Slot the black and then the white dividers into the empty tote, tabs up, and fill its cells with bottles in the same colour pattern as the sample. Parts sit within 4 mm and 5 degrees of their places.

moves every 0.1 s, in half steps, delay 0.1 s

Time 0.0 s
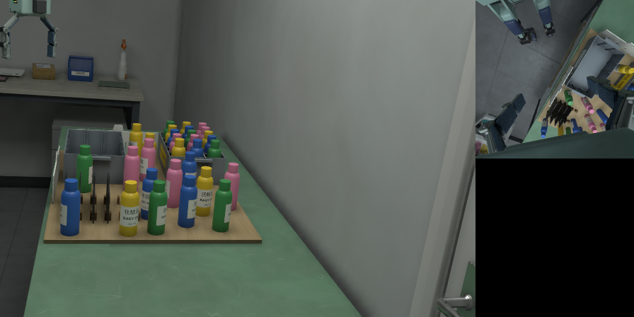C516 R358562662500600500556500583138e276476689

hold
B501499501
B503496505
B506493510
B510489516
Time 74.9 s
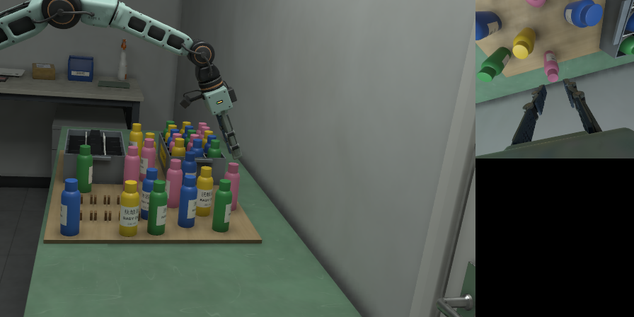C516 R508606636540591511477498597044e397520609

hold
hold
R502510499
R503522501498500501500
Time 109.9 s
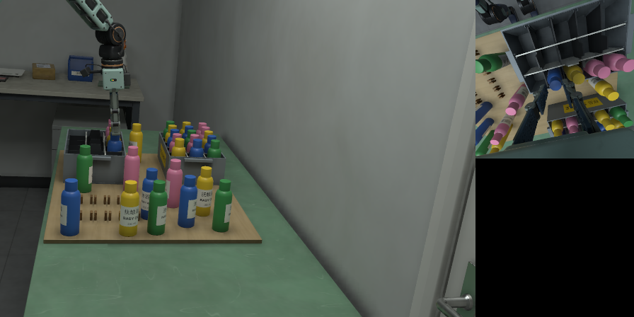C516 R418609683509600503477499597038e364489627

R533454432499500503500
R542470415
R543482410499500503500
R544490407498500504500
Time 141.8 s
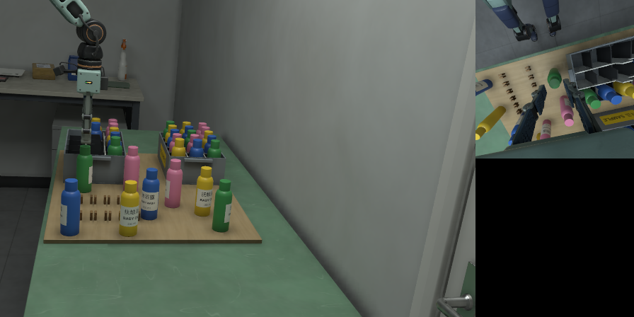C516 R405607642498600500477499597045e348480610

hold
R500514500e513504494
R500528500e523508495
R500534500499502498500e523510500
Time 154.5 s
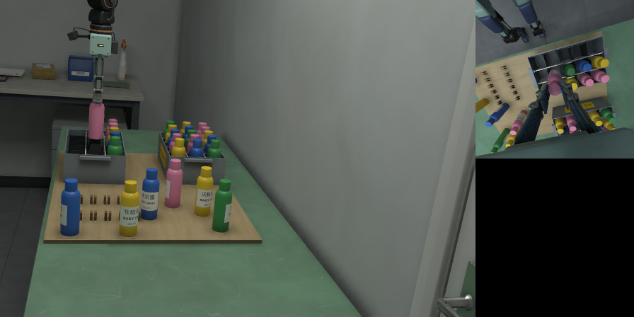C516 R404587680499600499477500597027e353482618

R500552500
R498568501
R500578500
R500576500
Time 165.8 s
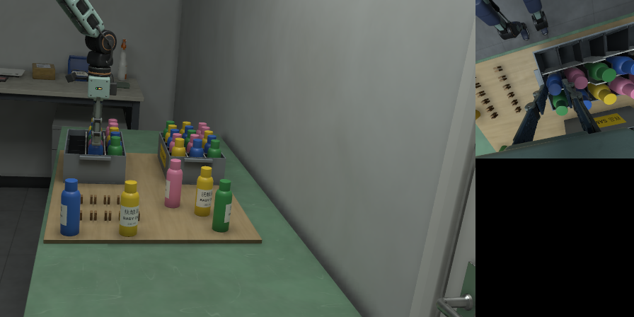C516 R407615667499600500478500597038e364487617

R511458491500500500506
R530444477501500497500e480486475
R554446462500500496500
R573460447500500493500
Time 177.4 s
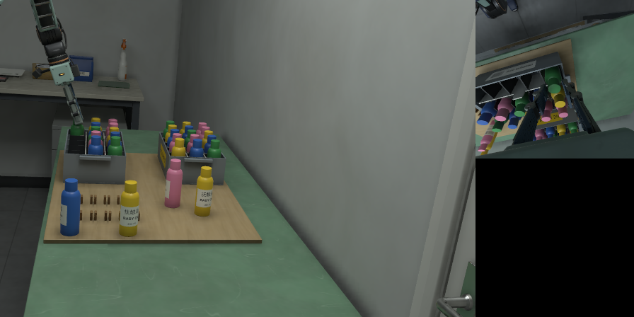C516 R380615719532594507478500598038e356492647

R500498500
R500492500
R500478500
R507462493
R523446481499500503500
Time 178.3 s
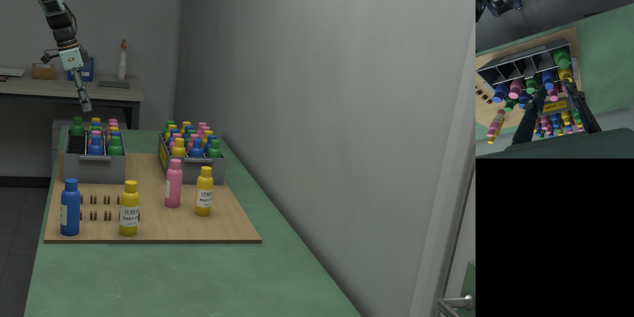C516 R388602712531595507478500597044e353486635

R580490432498500504500
R578492433498500504500e519498458
R578496433e521500459
R578498433499500503500
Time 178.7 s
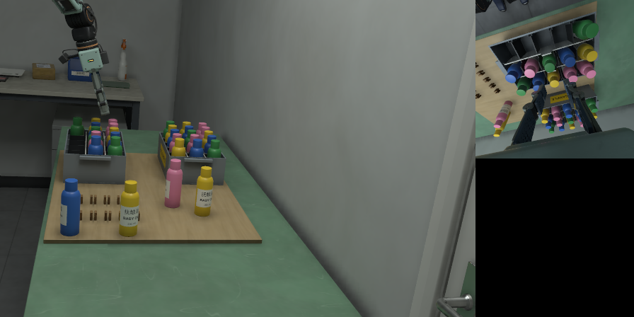C516 R407599695527596507478500597044e355484624

R580498432
R578500433499500503500
R580500432498500504500
R582500430
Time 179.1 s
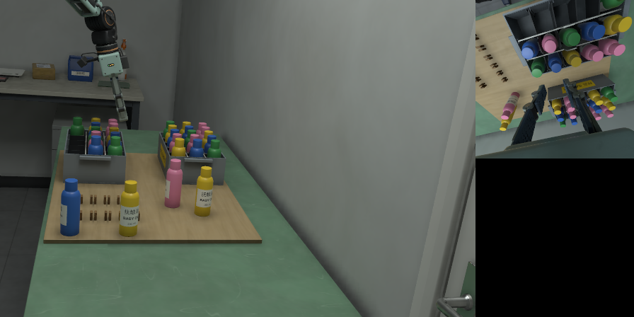C516 R422599681525596507477499597044e360485616

R579502434498500501500
R578502433499500503500
R578502433e539526464
R580502432498502501500e539528464
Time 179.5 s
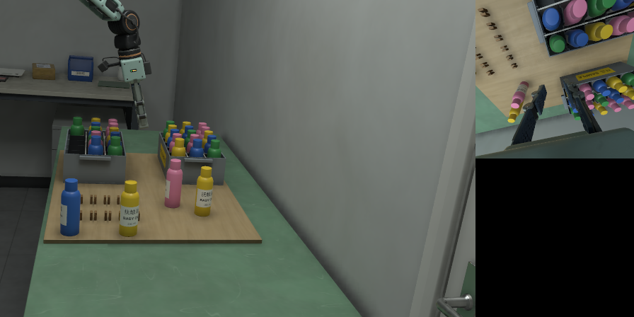C516 R440599666523597506477499597044e368489609

R580500432498500501500
R578502433499500503500
R580504432499500503500
R580504432499500503500
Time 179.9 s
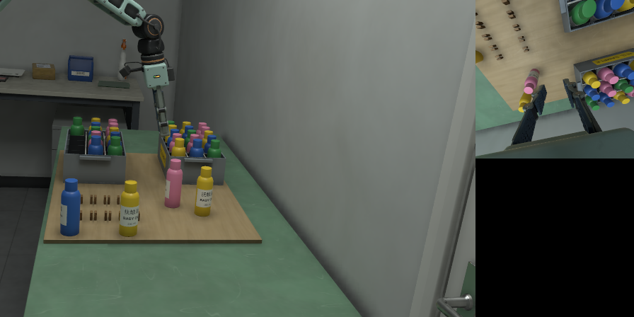C516 R459599649520598505477499597044e376496601

R578504433499500503500
R578506433498500501500
R580508432498500501500
R578510435498500501500
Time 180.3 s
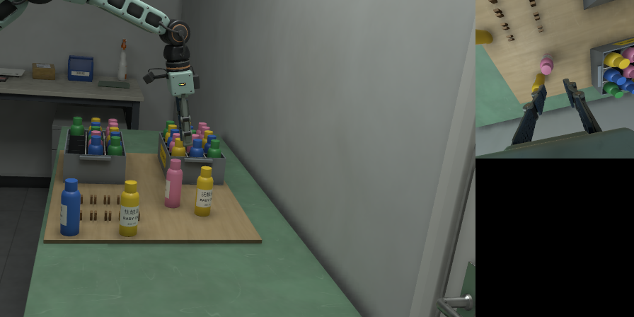C516 R477601634517598505477499597044e386506596

R569512441498502501500e543564490
R554516455e538556493
R537518468500500500500e523538500
R516520488e513520502
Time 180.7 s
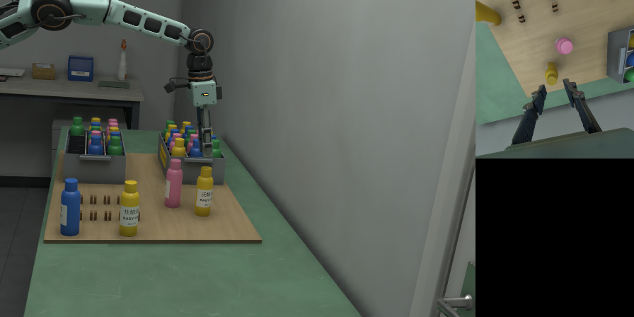C516 R490604622515599505477499597044e395519594

R505518497
R500510500
R500504500
hold
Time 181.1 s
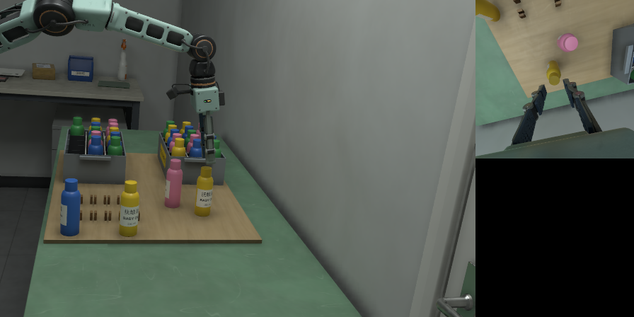C516 R491607621516599505477499597044e397522594

hold
hold
R498512501
R498524501
R500532500
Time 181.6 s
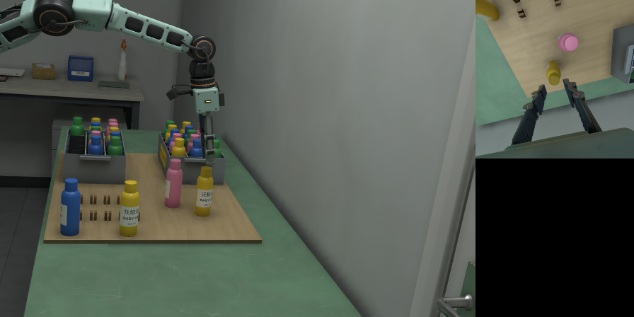C516 R491608621516599505477499597044e397523594

R500534500
R500530500
R500520500
R500510500
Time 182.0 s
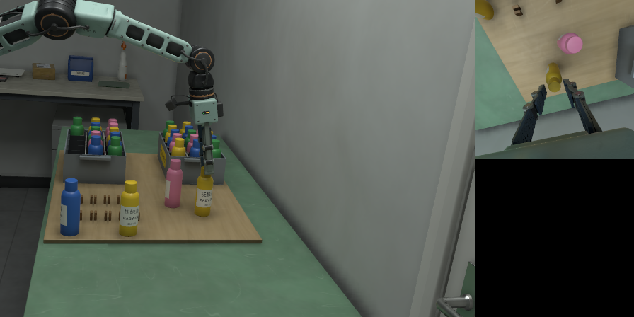C516 R491615621516599505477499597044e398525594

R500504500
hold
R500500500498500501460
R500500500498500501460
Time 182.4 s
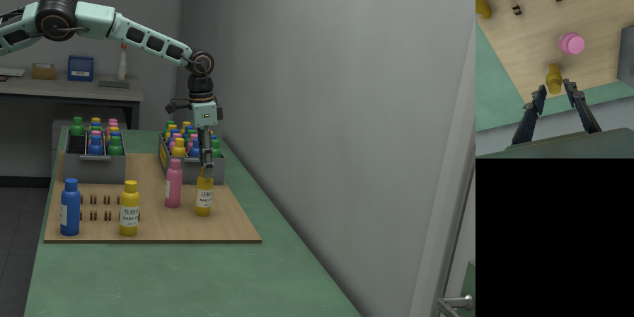C516 R491616621516599505477499597044e399525594

R500500500500500500460
R500500500500500500463
R500500500
hold
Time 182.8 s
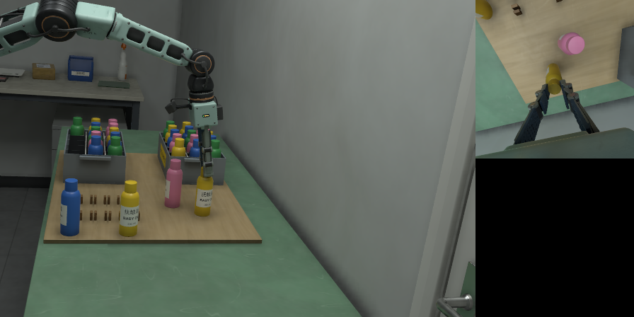C516 R491616621515599504477499597029e399526594

hold
hold
R500482500
R498462501
R495436503
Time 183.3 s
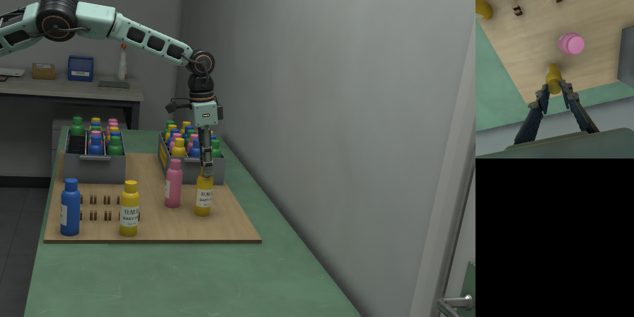C516 R491615621515599504477500597028e399525594

R493416507
R486404511
R477402516e474458504
R466406526e469454503
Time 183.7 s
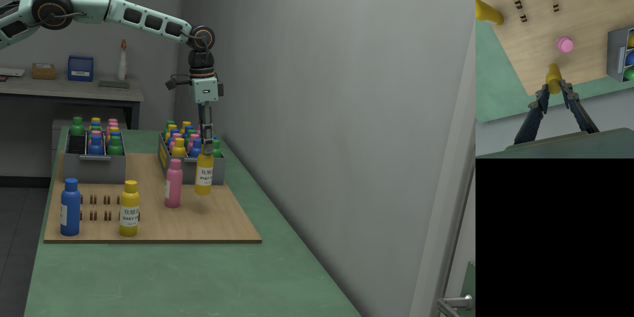C516 R490598622515599504477500597028e395518596

R456416532
R444428542500500500500
R435444550
R424460556
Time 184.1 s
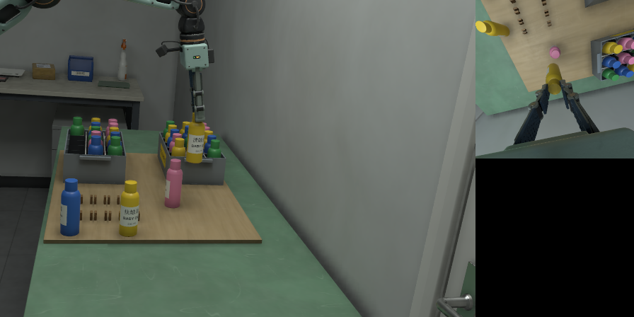C516 R480580630516599504477500597028e387506597

R421476558
R420488561
R418496565
R417500563e456468513
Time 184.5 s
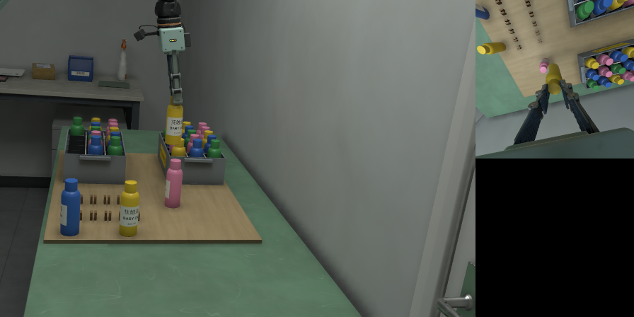C516 R463574643516599504477500597028e374494600

R417500563
R418498561
R419498562
R419498562
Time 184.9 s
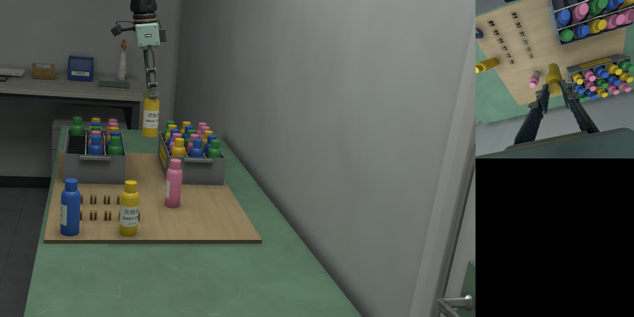C516 R445574657516599504477500597028e364487604

R419498562
R417498563
R418500561
R417502563
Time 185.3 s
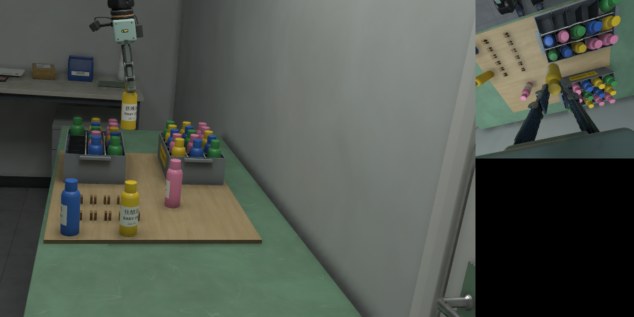C516 R427573671516599504477500597028e355482609

R417502563499500503500
R419502562e487496517
R417506563e490496518
R419508562e492498521
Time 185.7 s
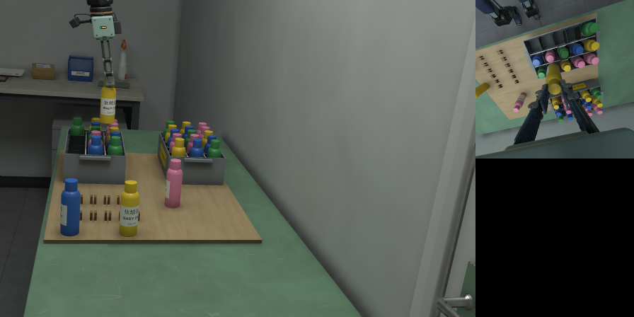C516 R409574685515599503478501597028e349480614

R419512562
R422520560
R428526554
R447532540
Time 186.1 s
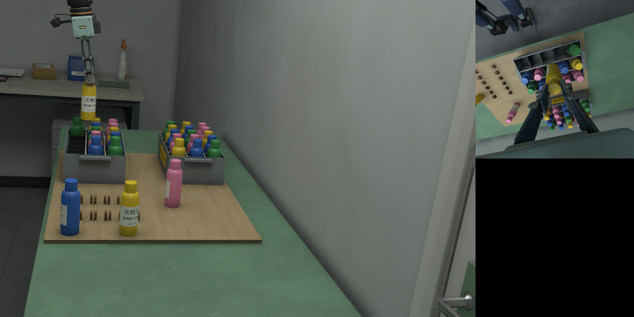C516 R391577699515599503478501597028e348480620

R466536526
R486532511
R497522502
R500512500
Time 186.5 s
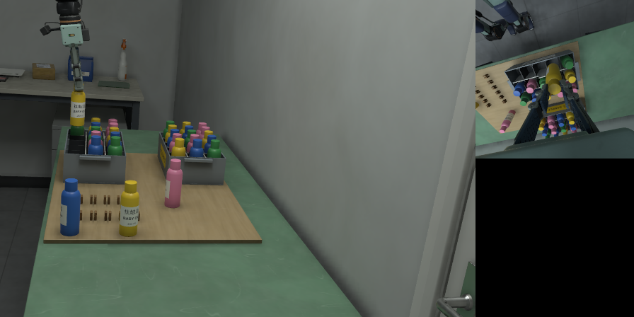C516 R383585705515599503478501597028e351482625

R500506500
hold
hold
hold
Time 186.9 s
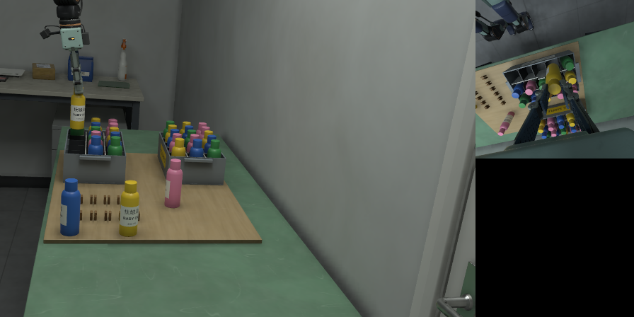C516 R383587705515599503478500597028e351482625

R500512500
R500530500
R500552500
R500568500
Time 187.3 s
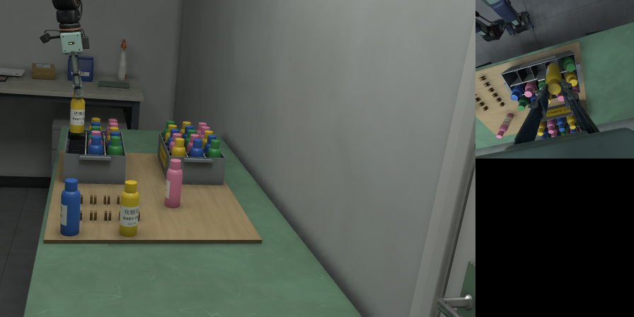C516 R383591705515599503478500597028e353483626

R498578501e535522523
R498576501e534524524
R500566500e526522524
R500550500e519516519
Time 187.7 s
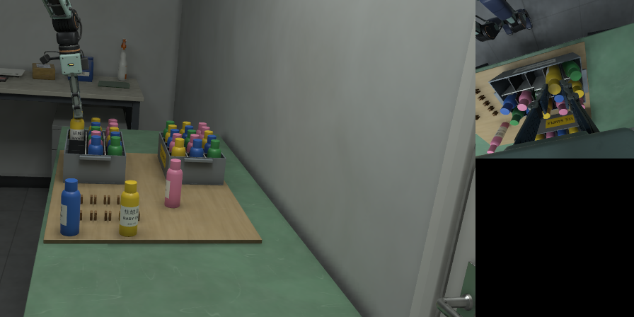C516 R383608705515599503478501597028e360488631

R500530500e512510511
R499520498
R500510500
R500504500
